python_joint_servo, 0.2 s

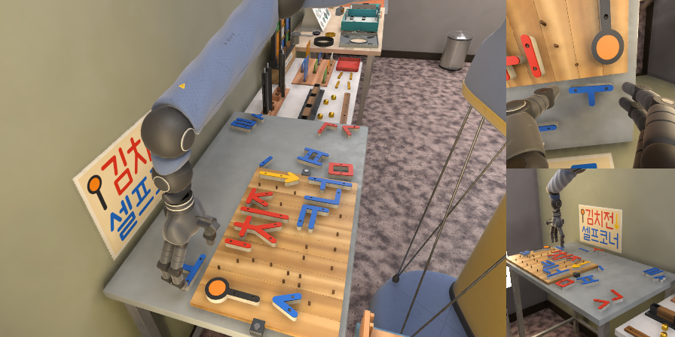R joints 87 -3 -113 61 -68 8 95, 862 163 64, 0 1 -100, 48 88 1, 108, tips 0 -66 176, 15 64 178, -15 64 178. Torso joints 824. Base. Camera 685 655 724, 4 -78 -62, -100 0 -5
arm.servo_j([1.514, -0.049, -1.970, 1.060, -1.180, 0.141, 1.651])
arm.gripper.move(0.108)
arm.move_thumb(0.000, -0.066, 0.176)
arm.move_index(0.015, 0.064, 0.178)
arm.move_middle(-0.015, 0.064, 0.178)
torso.move(0.824)
base.move(0.000, 0.000, 0.000)

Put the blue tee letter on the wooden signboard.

arm.servo_j([1.506, -0.054, -1.981, 1.025, -1.171, 0.144, 1.617])
arm.gripper.move(0.109)
arm.move_thumb(0.000, -0.067, 0.176)
arm.move_index(0.015, 0.065, 0.178)
arm.move_middle(-0.015, 0.065, 0.178)
